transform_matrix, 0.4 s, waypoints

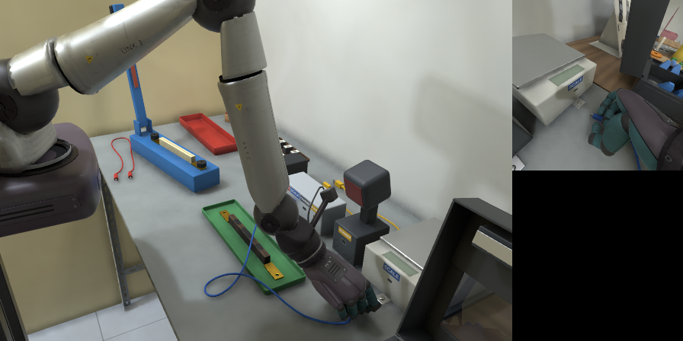R 543 -275 8, 37 11 -92, 30 -95 1, 2, tips 18 31 106, 18 63 107, 6 33 87, -10 40 66, -22 39 60. Base. Camera 127 -727 583, 38 80 -46, 90 -43 0
matrix: 0.878 0.298 0.375 0.543 0.276 -0.955 0.112 -0.275 0.391 0.005 -0.920 0.008; gripper: 0.002; thumb: 0.018 0.031 0.106; index: 0.018 0.063 0.107; middle: 0.006 0.033 0.087; ring: -0.010 0.040 0.066; little: -0.022 0.039 0.060
base: 0.000 0.000 0.000

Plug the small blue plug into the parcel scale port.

matrix: 0.878 0.298 0.375 0.544 0.276 -0.955 0.112 -0.280 0.392 0.005 -0.920 0.007; index: 0.017 0.063 0.108; middle: 0.006 0.034 0.087; little: -0.021 0.039 0.060
